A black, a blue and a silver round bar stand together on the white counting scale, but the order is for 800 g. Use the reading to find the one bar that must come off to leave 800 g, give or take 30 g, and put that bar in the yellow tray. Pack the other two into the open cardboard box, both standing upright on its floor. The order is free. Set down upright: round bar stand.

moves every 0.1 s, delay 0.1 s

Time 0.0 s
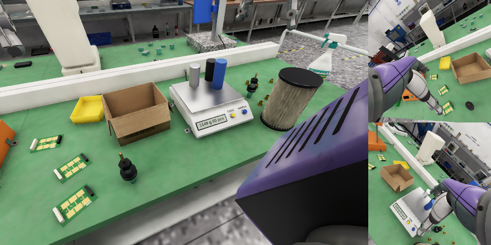C544 R541519352500600500430500572096t515488623i521606624m504606625r487607622e598526307 L445512301500600500570500428096t515512623i521394624m504394625r487393622e416487227

hold
R499502503500502501500t500506501i500494501m500494500r500494500
R499504508500505502500t500511501i500489501m500488500r500488500
R498508514500509503500t500512501i500488501m500488500r500488500
R496511520500514504500t500512500i500489500m500488500r500488500
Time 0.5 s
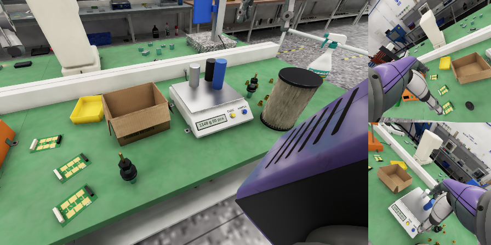C544 R541520354498600500434499575086t515496624i521596626m504598625r488598622e598526306 L445512301500600500570500428096t515512623i521394624m504394625r487393622e416487227

R496512522500517506500t500507501i500497500m500498500r500494500
R496512521500517506500t501521500i500489500m500494500r500496500
R497511519500517506500t500502500i500498500m500497500r500498500
R496510518500518506500t500512499i500493500m500495500
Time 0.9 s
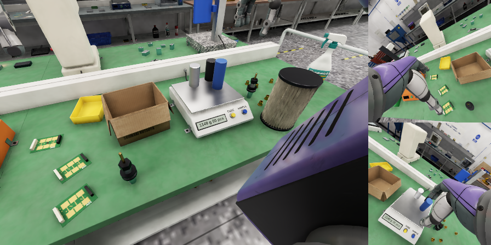C544 R539525363491600501453495588060t515513625i521585626m504589625r488589622e599527306 L445512301500600500570500428096t515512623i521394624m504394625r487393622e416487227

R496510517500518506500t499492499i500503500m500499500
R497510516500517506500
R497510516500517506500
R497510516500518506500
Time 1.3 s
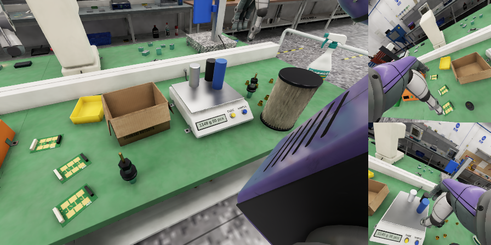C544 R537529370482598504477492597064t515508624i521587626m504587625r488588622e599527306 L445512301500600500570500428096t515512623i521394624m504394625r487393622e416487227

R497509516500518506500
R497509516500518506500
R497509516500517506500
R496510516500518506500
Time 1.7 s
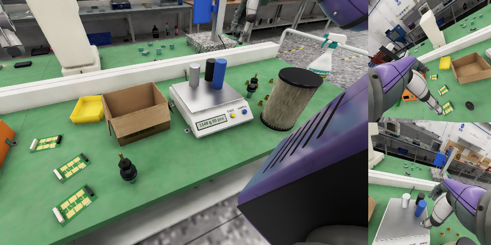C544 R536533377476597509503492600066t514507624i521587626m504587625r488588622e598527307 L445512301500600500570500428096t515512623i521394624m504394625r487393622e416487227

R496510517500518506500
R496510517500517506500
R496511517499518507500
R496511518499518507500
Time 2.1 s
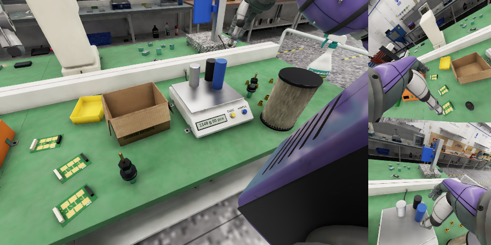C544 R534537384470594515529494596066t514506624i521588626m504587625r488588622e595527310 L445512301500600500570500428096t515512623i521394624m504394625r487393622e416487227

R496511519500517506500
R496512521500517505500
R496512519500515504500
R496509516500511503500
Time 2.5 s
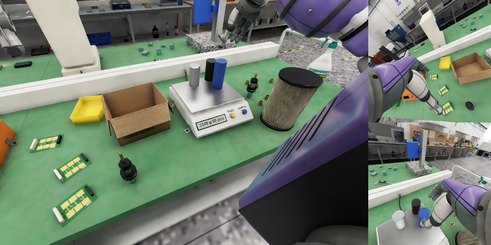C544 R532541392466592522552499586066t514506624i521588626m504587625r488588622e590526314 L445512301500600500570500428096t515512623i521394624m504394625r487393622e416487227

R497506510500507502500
hold
hold
hold
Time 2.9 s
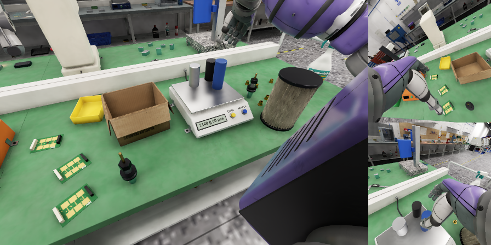C544 R531543396466591525559500581066t514506624i521588626m504587625r488588622e587526317 L445512301500600500570500428096t515512623i521394624m504394625r487393622e416487227

R501505500
R501512500
R501523500
R501532500
R501537501
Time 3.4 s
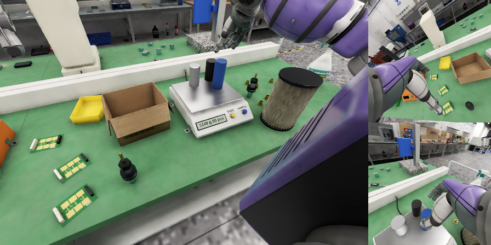C544 R531548396466591525559500581066t514506624i521588626m504587625r488588622e588526316 L445512301500600500570500428096t515512623i521394624m504394625r487393622e416487227

R501536501
R501528500500499501500
R501517500
R501508500
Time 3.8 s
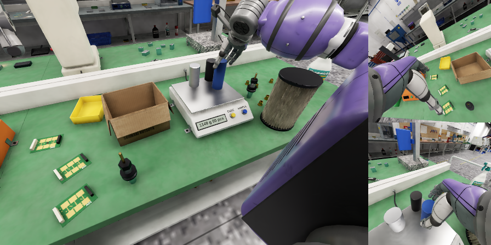C544 R531562396466591525558500581066t514506624i521588626m504587625r488588622e591528314 L445512301500600500570500428096t515512623i521394624m504394625r487393622e416487227

R500503500
hold
hold
Rt501504500i500499500m500497500r500497500
Rt501510500i500493500m500492500r500492500
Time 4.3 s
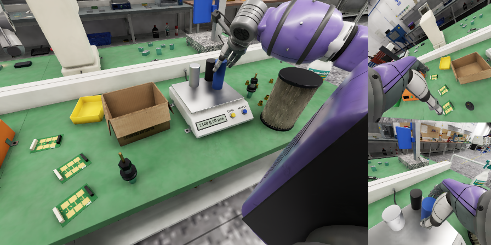C544 R532565396465590524558500581065t515507624i521587626m504587625r488587622e591528314 L445512301500600500570500428096t515512623i521394624m504394625r487393622e416487227

Rt500513500i500490500m500488500r500488500
Rt500512500i500490500m500488500r500488500
Rt500510500i500488500m500488500r500488500
Rt500509500i500487500m500491500r500488500
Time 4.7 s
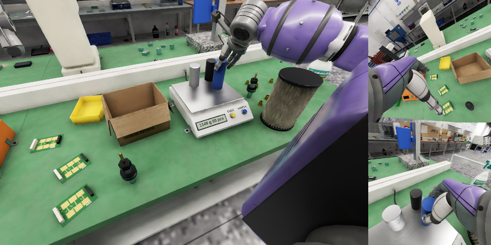C544 R532564396465590524558500581042t515520624i521577626m504575626r488575622e591528314 L445512301500600500570500428096t515512623i521394624m504394625r487393622e416487227

Rt500499500i500496500m500499499r500496500
Rt501516497i500494498m500496498
Rt503533489i499486495m500492496
Rt503534489i499484495m500490497
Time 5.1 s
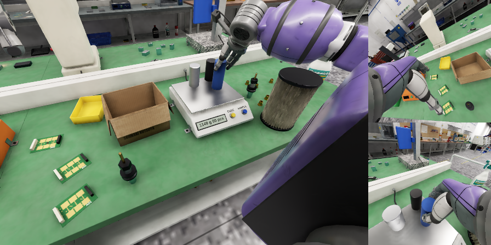C544 R532564396465590524558500581038t515520625i521572626m504573625r488568622e591528314 L445512301500600500570500428096t515512623i521394624m504394625r487393622e416487227

R500499500t502531490i499482495m501487497r500499500
R500496500t502529491i499481495r500497500
R500491500t501529491
R500482500t502531490i499480495m501486496
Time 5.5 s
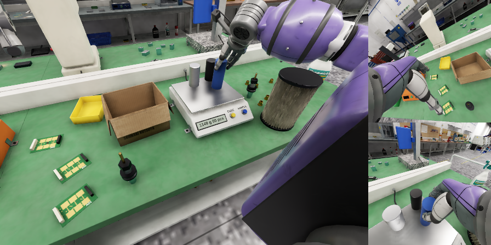C544 R532564396465591524558500581036t516522624i521573625m504574626r488567622e591528314 L445512301500600500570500428096t515512623i521394624m504394625r487393622e416487227

R501475500501498500500t502535487i499478494m501485495
R502471499501494500500t503539484i499476492m501483494
R503474498500489500500t504541483i499475492
R503479498500485500500
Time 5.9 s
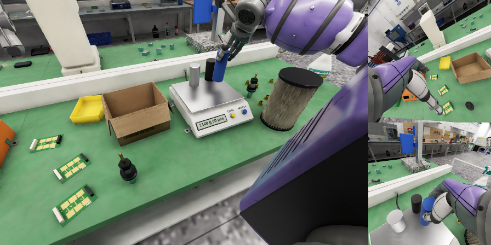C544 R532554396464591523553500585036t515523624i521572625m504574626r488566622e591528314 L445512301500600500570500428096t515512623i521394624m504394625r487393622e416487227

R504485498501484500500
R504489498500486500500
R503491498500489500500
R502495498500493500500
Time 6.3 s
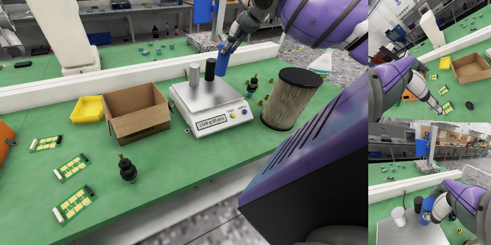C544 R533549395460591515535500594036t515523624i521572625m503574626r488566622e594528312 L445512301500600500570500428096t515512623i521394624m504394625r487393622e416487227

R501497499
hold
hold
hold
hold
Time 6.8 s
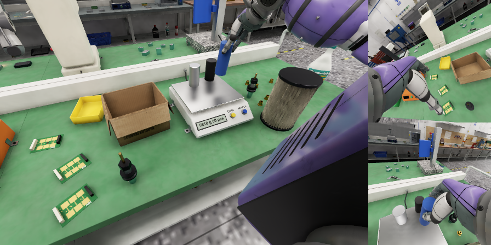C544 R533548394460591513531500595036t515523624i521572625m503574626r488566622e594528311 L445512301500600500570500428096t515512623i521394624m504394625r487393622e416487227

Re499504501 Le500500500
hold
hold
Re499505501 Le500500501
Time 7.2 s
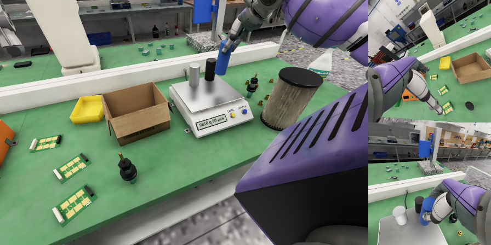C544 R533548395460590513531500595036t515523624i521572625m503574626r488566622e594529311 L445512301500600500570500428096t515512623i521394624m504394625r487393622e416487227

hold
hold
Re498506502 Le500500500
hold
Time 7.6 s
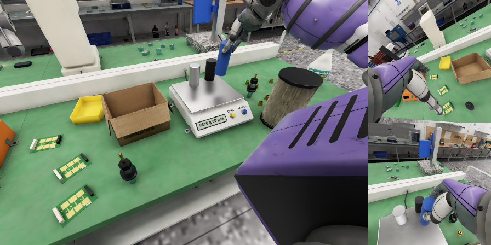C544 R533548394460591513531500595036t515523624i521572625m503574626r488566622e594530311 L445512301500600500570500428096t515512623i521394624m504394625r487393622e416487227

R500498500e497507502
Re498507502 Le500502500
hold
Re497507502 Le499499500
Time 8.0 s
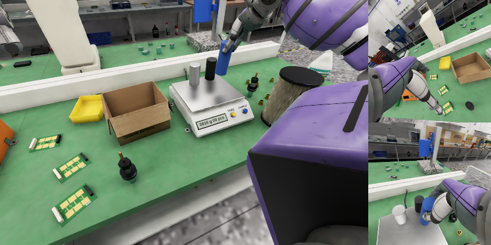C544 R534548394460591513531500595036t515523624i521572625m503574626r488566622e593532312 L445511301500600500570500428096t515512623i521394624m504394625r487393622e416487227

Re496512502
Re494512504
Re494512504
Re493515504
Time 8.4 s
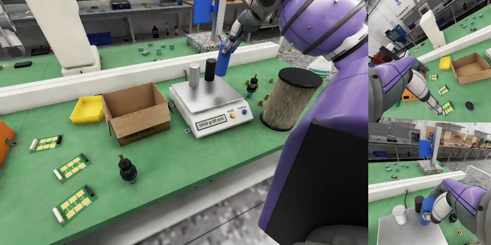C544 R533549394460591513531500595036t515523624i521572625m503574626r488566622e591537313 L445512301500600500570500428096t515512623i521394624m504394625r487393622e416487228

Re490518505
Re487521506
Re484523507
Re480525508
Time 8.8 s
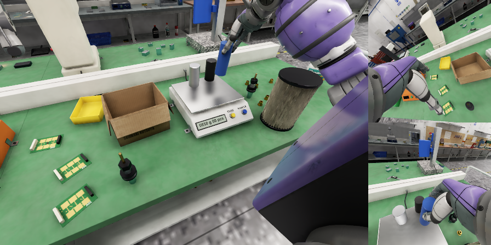C544 R533548394460591513531500595036t515523624i521572625m503574626r488566622e587544315 L445512301500600500570500428096t515512623i521394624m504394625r487393622e416487228

Re477525508
hold
hold
hold
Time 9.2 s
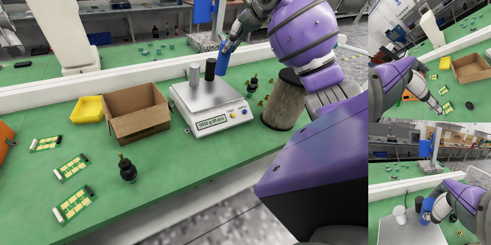C544 R533548394460591513531500595036t515523624i521572625m503574626r488566622e580553318 L445512301500600500570500428096t515512623i521394624m504394625r487393622e416487228

R496495502
R490490505500499500500
R480483508500498500500e489482513
R471478510500498500500t503540483m501482493e479481518
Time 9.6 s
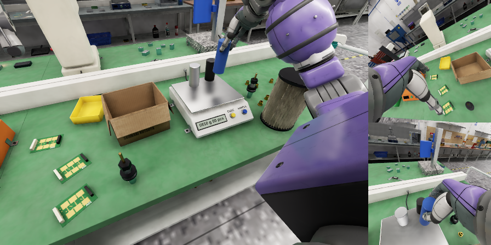C544 R531546396460591513530500595036t515523624i521572625m503574626r488566622e579551319 L445512301500600500570500428096t515512623i521394624m504394625r487393622e416487228

R461475512500497500500e466484522
R454476512501495500500
R449478509501494500500
R445481506501494500500
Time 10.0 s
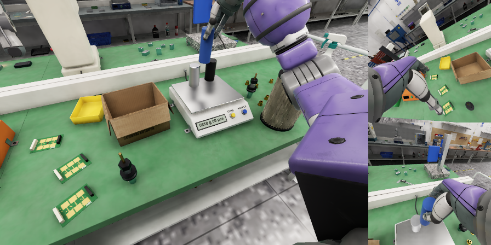C544 R514538400460591510525500597035t514523624i521572625m503574626r488566622e567545327 L445512301500600500570500428096t515512623i521394624m504394625r487393622e416487228

R445487503501494500500
R444492501501493500500
R445497498501493499500
R444499496501492499500
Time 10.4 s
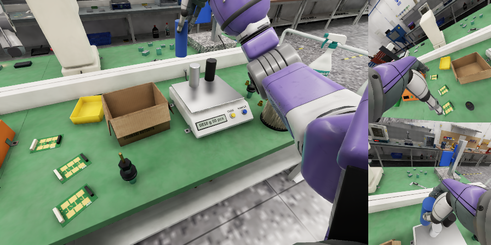C544 R492533401460591507516500599035t514523624i521572625m503574626r488566622e547541332 L445512301500600500570500428096t515512623i521394624m504394625r487393622e416487228

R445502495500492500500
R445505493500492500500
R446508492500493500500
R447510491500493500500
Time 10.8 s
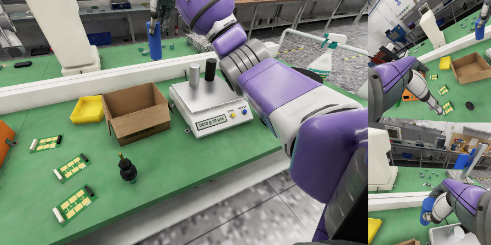C544 R469535399460592502504500600035t514523624i521572625m503574626r488566622e532539333 L445512301500600500570500428096t515512623i521394624m504394625r487393622e416487228

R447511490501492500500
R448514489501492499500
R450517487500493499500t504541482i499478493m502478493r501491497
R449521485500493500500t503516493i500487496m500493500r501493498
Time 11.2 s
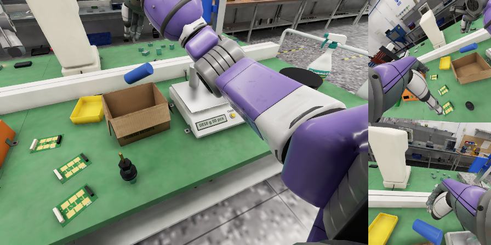C544 R447541394461592498493499600000t515550615i520556621m504558620r487566622e518538331 L445512301500600500570500428096t515512623i521394624m504394625r487393622e416487228

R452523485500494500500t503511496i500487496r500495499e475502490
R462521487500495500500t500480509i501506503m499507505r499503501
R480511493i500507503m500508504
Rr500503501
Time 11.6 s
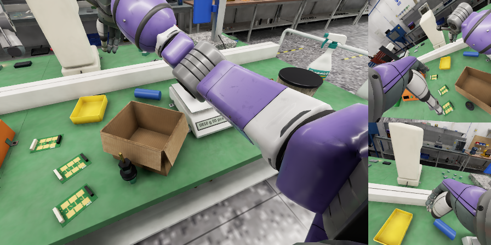C544 R429549388462592495485500599008t515538623i521560625m504561625r487562621e506538326 L445512301500600500570500428096t515512623i521394624m504394625r487393622e416487228

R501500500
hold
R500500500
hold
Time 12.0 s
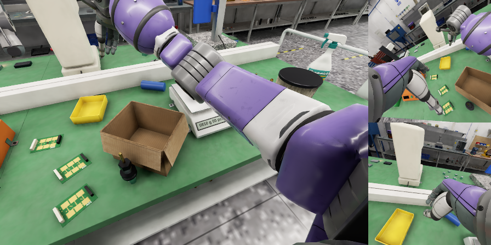C544 R429549388462592495485499599017t515531624i521563626m504563625r488564621e506539326 L445512301500600500570500428096t515512623i521394624m504394625r487393622e416487228

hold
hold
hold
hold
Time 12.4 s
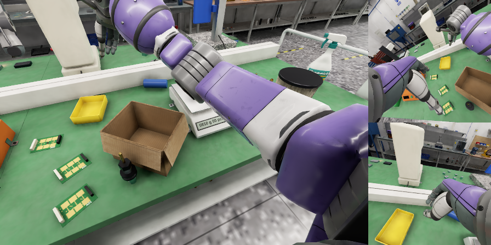C544 R429549388462592495485499599017t515531624i521563626m504563625r488564621e506539326 L445512301500600500570500428096t515512623i521394624m504394625r487393622e416487228

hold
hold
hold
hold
